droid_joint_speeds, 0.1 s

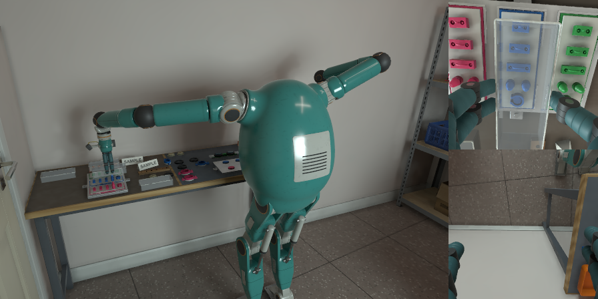R joints 72 127 -71 137 105 -69 -62, 251 -422 221, 0 -1 -100, 0 100 -1, 126, tips 0 -75 146, 12 74 147, -12 74 147. L joints 35 85 -36 55 -84 76 -27, 382 689 79, 1 -1 -100, 100 -5 1, 52, tips 0 35 145, 12 -34 146, -12 -34 146. Torso joints 471. Base. Camera -1058 795 722, 83 -41 -38, -44 -90 1

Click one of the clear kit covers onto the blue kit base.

[0.00, 0.00, 0.00, 0.00, 0.00, 0.00, 0.00, 0.00, 0.000, 0.000, 0.000, 0.000, 0.000, 0.000, 0.000, 0.000, 0.000, 0.10, -0.17, -0.05, -0.33, -0.07, -0.02, -0.20, 0.71, 0.000, 0.000, 0.000, 0.000, 0.000, 0.000, 0.000, 0.000, 0.000, 0.000, 0.000, 0.000, 0.00]
